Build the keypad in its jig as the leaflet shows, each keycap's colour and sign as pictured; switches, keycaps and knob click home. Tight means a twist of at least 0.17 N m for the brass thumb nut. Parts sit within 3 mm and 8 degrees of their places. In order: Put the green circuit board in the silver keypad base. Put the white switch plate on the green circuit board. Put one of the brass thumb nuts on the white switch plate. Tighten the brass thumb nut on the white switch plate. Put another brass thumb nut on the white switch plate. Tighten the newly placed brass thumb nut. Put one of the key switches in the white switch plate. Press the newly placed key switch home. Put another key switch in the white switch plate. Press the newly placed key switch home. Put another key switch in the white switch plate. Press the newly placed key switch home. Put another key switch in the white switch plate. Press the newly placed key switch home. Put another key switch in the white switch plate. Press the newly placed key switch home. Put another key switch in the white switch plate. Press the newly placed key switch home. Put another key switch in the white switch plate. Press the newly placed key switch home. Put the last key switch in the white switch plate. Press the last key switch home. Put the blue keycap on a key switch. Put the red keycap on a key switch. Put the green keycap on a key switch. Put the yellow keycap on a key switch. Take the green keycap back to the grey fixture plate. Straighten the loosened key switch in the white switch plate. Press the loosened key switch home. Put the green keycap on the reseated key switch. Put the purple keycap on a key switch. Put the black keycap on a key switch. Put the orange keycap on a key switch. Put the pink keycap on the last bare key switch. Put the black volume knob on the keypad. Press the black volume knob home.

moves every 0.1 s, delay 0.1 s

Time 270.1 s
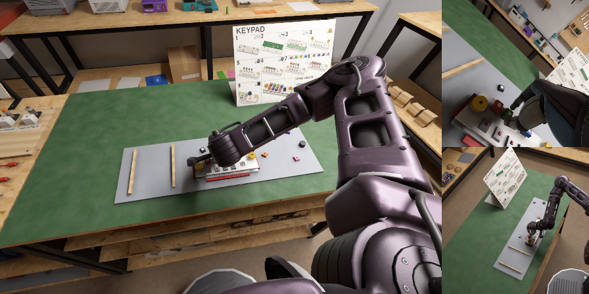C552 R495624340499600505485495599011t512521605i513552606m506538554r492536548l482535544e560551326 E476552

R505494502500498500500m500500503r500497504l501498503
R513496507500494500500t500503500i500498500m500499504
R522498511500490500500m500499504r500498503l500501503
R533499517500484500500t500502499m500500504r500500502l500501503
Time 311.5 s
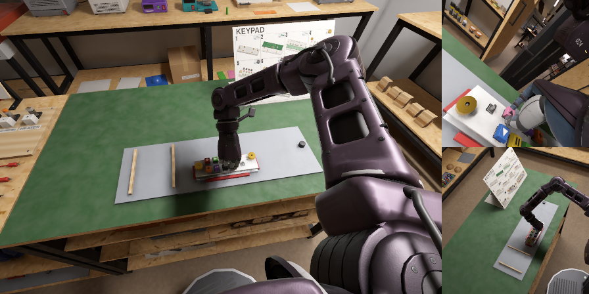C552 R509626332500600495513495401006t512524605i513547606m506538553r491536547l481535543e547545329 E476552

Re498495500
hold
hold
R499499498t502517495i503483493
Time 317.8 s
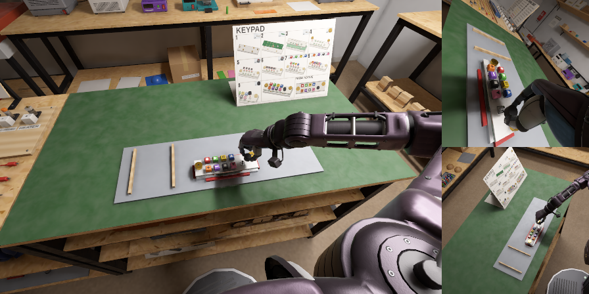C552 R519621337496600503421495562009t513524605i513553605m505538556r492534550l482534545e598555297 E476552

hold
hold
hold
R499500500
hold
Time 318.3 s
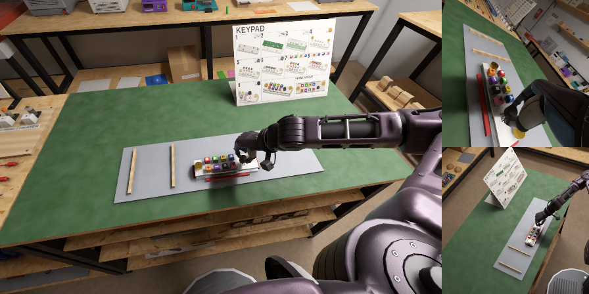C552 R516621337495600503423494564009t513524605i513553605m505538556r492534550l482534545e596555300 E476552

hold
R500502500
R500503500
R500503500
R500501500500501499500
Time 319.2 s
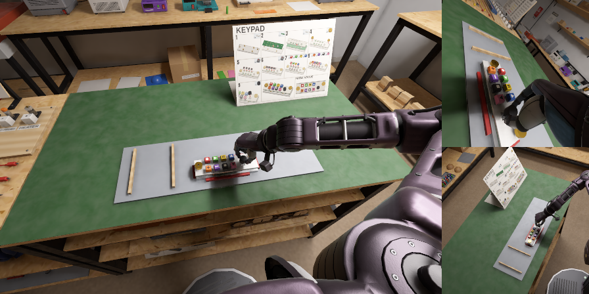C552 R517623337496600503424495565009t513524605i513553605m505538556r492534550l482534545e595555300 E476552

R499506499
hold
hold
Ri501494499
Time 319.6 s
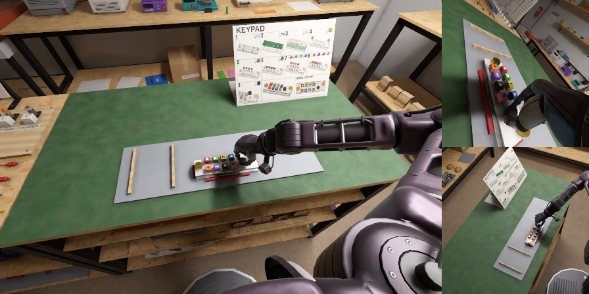C552 R517625337496600503424495564009t513524605i513553605m505538556r492534550l482534545e595556301 E476552

Rt500503499i500497499
Rt500499500i500501500
Rt500497500i500502500
Rt500495500i500504500
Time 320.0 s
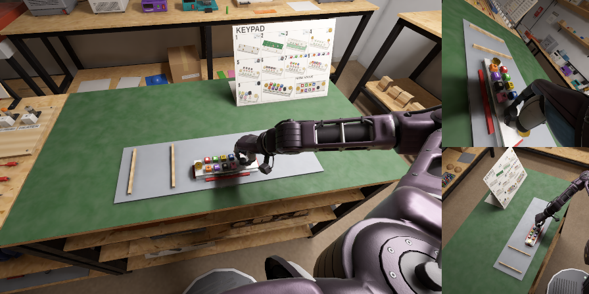C552 R517625337496600503424495564011t513523605i513554606m505538556r492534550l482534545e595556301 E476552

hold
Rt500498500i500503500m500500502r500500501l500500501
Rm500499503r500499503
Rt500501500m500499503r500499504
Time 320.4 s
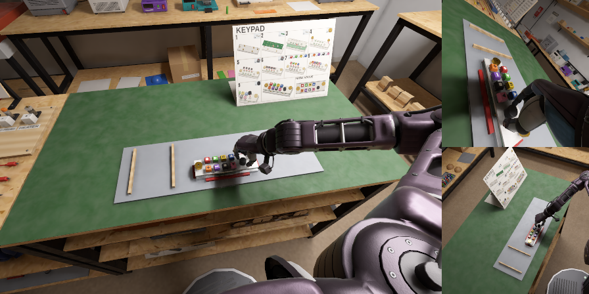C552 R517625337496600503424495565016t513519605i513558606m505537557r492534550l482534545e595556301 E476552

R499494500m500499503r500500504l500500501
R499487500m500499503r500500502l500500501
R504486496499500498500m500500502r500500502l500500501
R510491491497499496500m500500502l500500501
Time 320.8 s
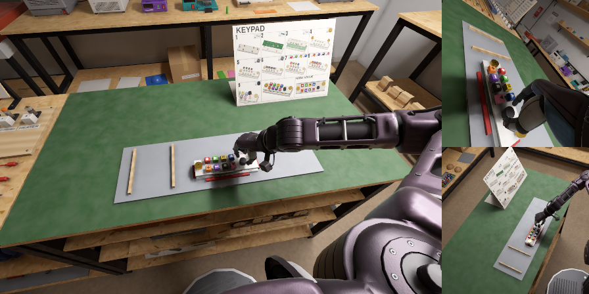C552 R517622337496600503424495565015t513520605i513559606m505536561r492534554l482534547e595556300 E476552

R511497490497499496500l500500501
R507501493m500501501l500500501
R503505497l501499503
R501508499
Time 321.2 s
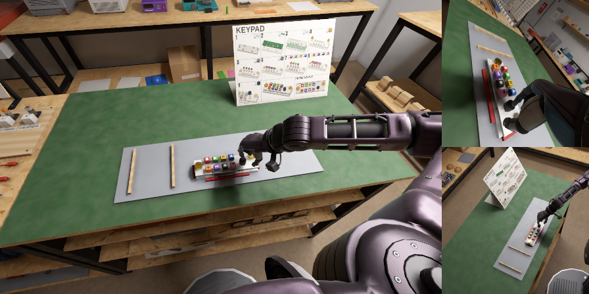C552 R521621334500600500423500564015t513520605i513559606m505536562r492534556l482534548e598555297 E476552

R501510500
R502513500
R502514501i499501500
hold
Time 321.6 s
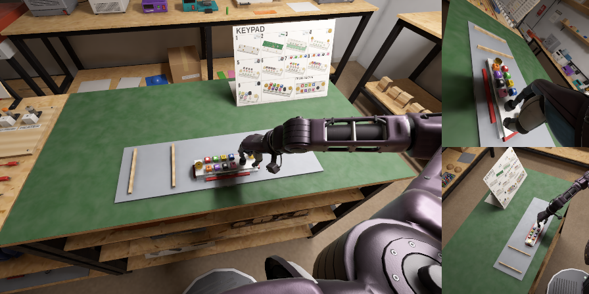C552 R521622335498600502423498564015t513520605i513558605m505537562r492533556l482533550e598555298 E476552

hold
hold
R502503499t500499500i500504502
R501495499498501498500
R496495502500501500500i500504502
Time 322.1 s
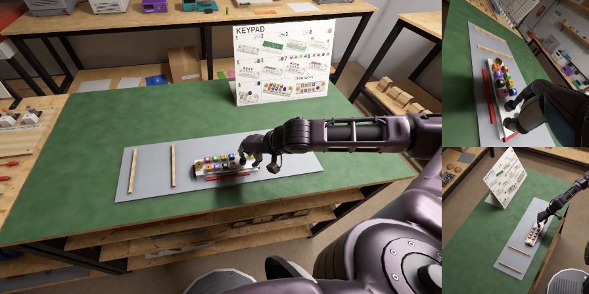C552 R521622335498600501423498564015t513520605i513559605m505537562r492533556l482533550e598555297 E476552

R490496505503500503500i500501500
R487499506i500499500
R488501506i500498499
R492506504
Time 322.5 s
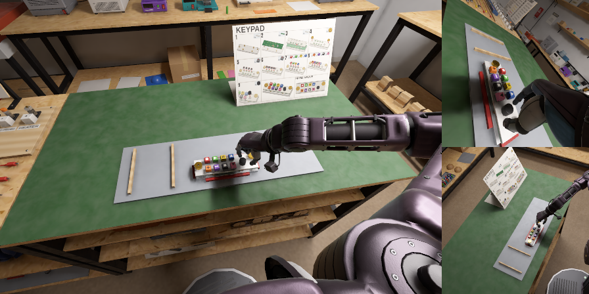C552 R518621336496600503423495564018t513519605i513561606m505537562r492533556l482533550e597555298 E476552

R497509502
R499510500
R499509499
hold
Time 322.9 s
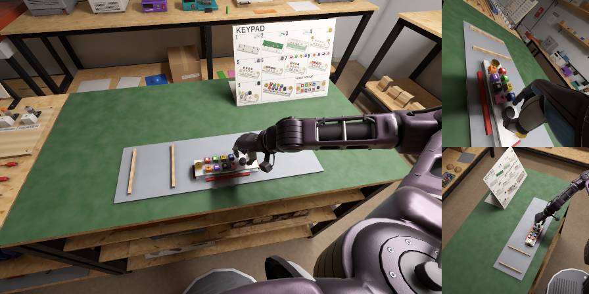C552 R517624337496600503423495564017t513519605i513560605m505537562r492533556l482533550e595556300 E476552

hold
hold
Rt500505500i500495500
hold
Rt500505500i500495500
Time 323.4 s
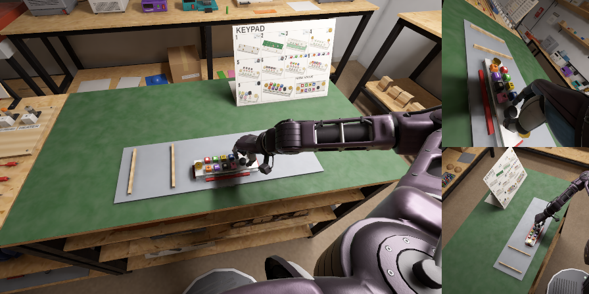C552 R517625337496600503423495564016t513520605i513559605m505537562r492533556l482533550e595557301 E476552

Rt499500500i500495500
Ri500495500
Ri500496500
Rt500506499i500496499r500500499
Rt501512497i501492497m500500498r500500498l500500498
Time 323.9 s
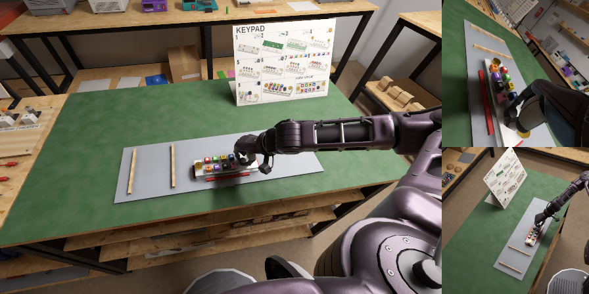C552 R517625337496600503423495564010t512522605i513553606m505537562r492533555l482533550e595556301 E476552

Rt501513496i502490496m500500497r500500497
Rt501513497i502489497
R499498500i502489497m500500497r500500498l501500498
R499496500r500500498
R499496500m500500497r500500498l500500498
R499496499
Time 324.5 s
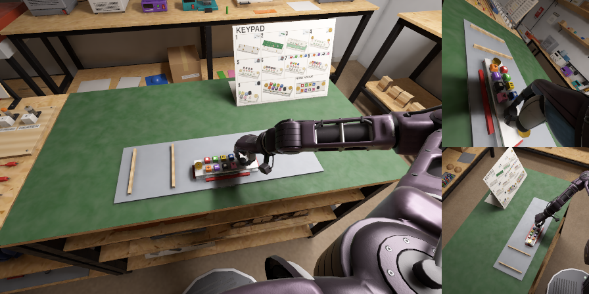C552 R517625337496600503423495564008t513524605i513553606m505537558r492533552l483533547e595556301 E476552

Rm500500497r500500498l500500498
hold
Rt501511497m500500498r500500498l500501498
hold
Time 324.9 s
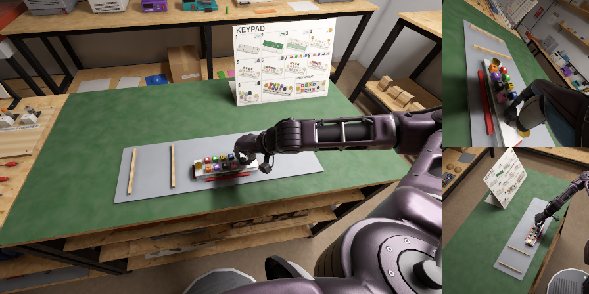C552 R517625337496600503423495564008t513524605i513553606m505537555r492533550l482533545e595556300 E476552

R499500499m500501498r499501498
R499502499
R499502499
Rr500501499l500501499
hold
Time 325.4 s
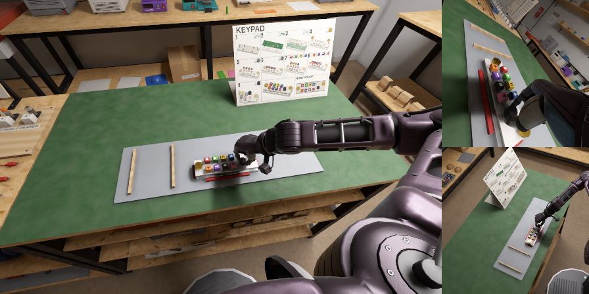C552 R517625337496600503423495564009t513524605i513553606m505538553r491534548l482534544e595557301 E476552

R499500499
hold
Rt501509498i501492498r500501500
Rt500503499i500497499
Rt500499500i500501500r500499500
Rt500497500i500503500r500499500
Rt500495500i500505500
Rt500485499i500516499m500499504r500500503l501498502
Rt501488500i500513500m500498506r500499503l501498503
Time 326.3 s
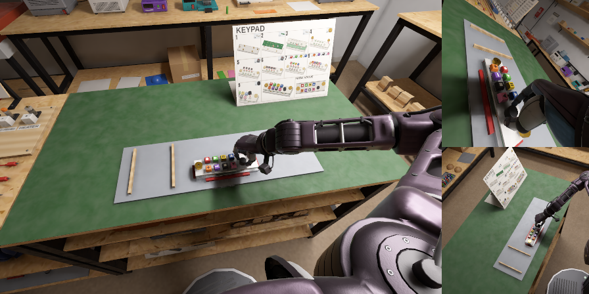C552 R517625337496600503423495564015t512520605i513557606m505538553r492534547l482535543e595557301 E476552

Rt501492500i500509500m500498506r500499506l500499504
Rt500498500m500500505l500499503
Rm500500504
Ri500504500r500500502l500500501
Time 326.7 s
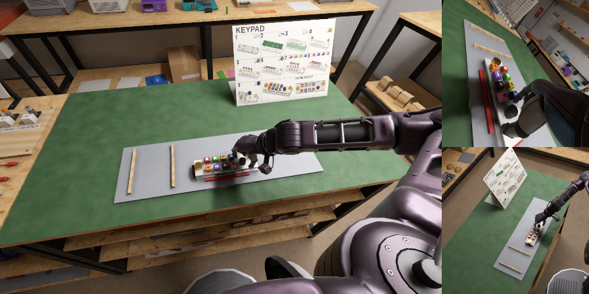C552 R517625337496600503423495564029t513510605i513566606m505536560r492533553l482533547e595557301 E476552

Ri499504500m500500502l500500501
R498499500i499505500l500500501
R498494500r500501501l500500501
R499487500500501500500i500505499l500500502
R504479499500503500500
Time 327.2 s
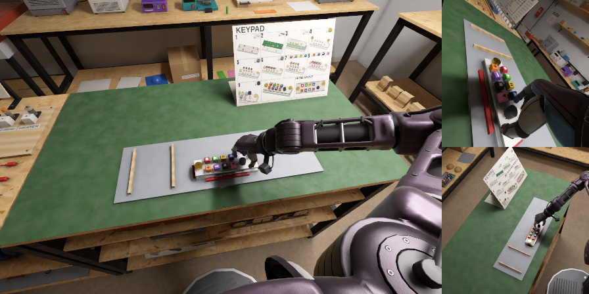C552 R517625337496600503423495564029t513510604i512567606m505536562r492533555l482533549e595556301 E476552

R511474498499507499500i501500500
R524475497499514499500i500498500
R535480496498520498500
R542485496498523498500i500498500
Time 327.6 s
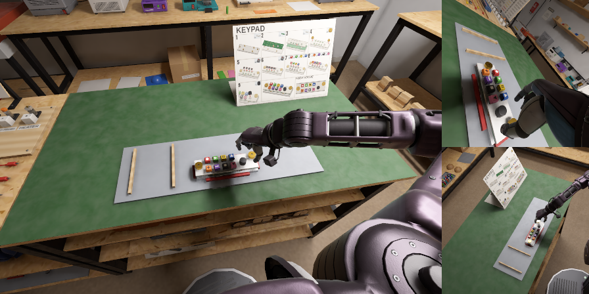C552 R521616337497600503430496571031t513510604i513570605m505536562r492534555l482533550e599554295 E476552

R541488496498523498500
R532489497498518498500
R520490499498512499500e506503481
R508493500
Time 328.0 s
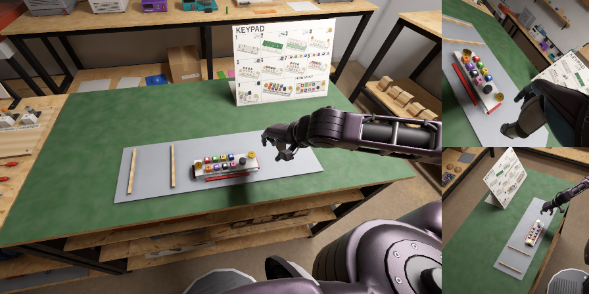C552 R537610335499600501454499589030t512510604i513568605m505536562r492534555l482533550e606553282 E476552

hold
R499499499500500499500
hold
hold
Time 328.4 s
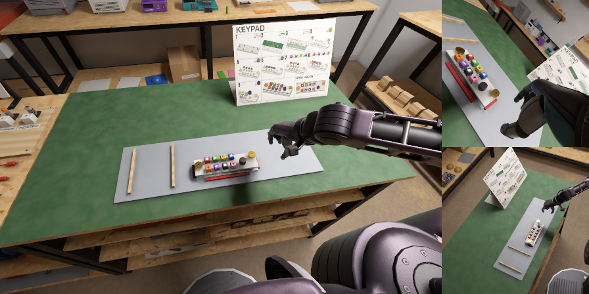C552 R539608335500600500458500591030t512510604i513568605m505536562r492534555l482533550e607554280 E476552

hold
hold
R499501500
R498501501
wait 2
